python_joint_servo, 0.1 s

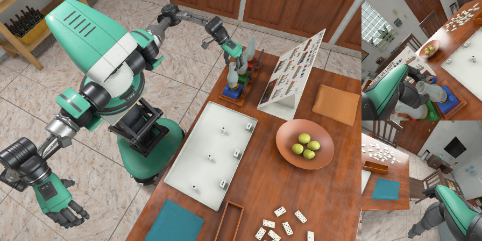R joints 108 82 -42 110 -98 115 -142, 397 -417 435, -1 0 -100, 94 -34 0, 96, tips 15 -12 123, 21 106 124, 4 106 125, -13 107 122, -28 104 102. L joints 122 113 -93 127 80 -64 16, 430 436 233, 15 2 -99, -99 1 -15, 27, tips 15 -22 124, 24 -64 125, 7 -64 125, -10 -43 56, -22 -41 51. Torso joints 183. Base. Camera 755 -260 1092, -36 31 -88, 78 62 -10
right.servo_j([1.890, 1.437, -0.735, 1.922, -1.717, 2.004, -2.473])
right.gripper.move(0.096)
right.move_thumb(0.015, -0.012, 0.123)
right.move_index(0.021, 0.106, 0.124)
right.move_middle(0.004, 0.106, 0.125)
right.move_ring(-0.013, 0.107, 0.122)
right.move_little(-0.028, 0.104, 0.102)
left.servo_j([2.132, 1.966, -1.629, 2.223, 1.399, -1.108, 0.275])
left.gripper.move(0.027)
left.move_thumb(0.015, -0.022, 0.124)
left.move_index(0.024, -0.064, 0.125)
left.move_middle(0.007, -0.064, 0.125)
left.move_ring(-0.010, -0.043, 0.056)
left.move_little(-0.022, -0.041, 0.051)
torso.move(0.183)
base.move(0.000, 0.000, 0.000)

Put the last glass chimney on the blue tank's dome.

right.servo_j([1.890, 1.438, -0.735, 1.923, -1.717, 2.004, -2.473])
left.servo_j([2.131, 1.970, -1.631, 2.230, 1.386, -1.101, 0.277])
left.gripper.move(0.012)
left.move_thumb(0.016, -0.031, 0.122)
left.move_index(0.023, -0.059, 0.124)
left.move_middle(0.006, -0.060, 0.124)
left.move_ring(-0.010, -0.043, 0.055)
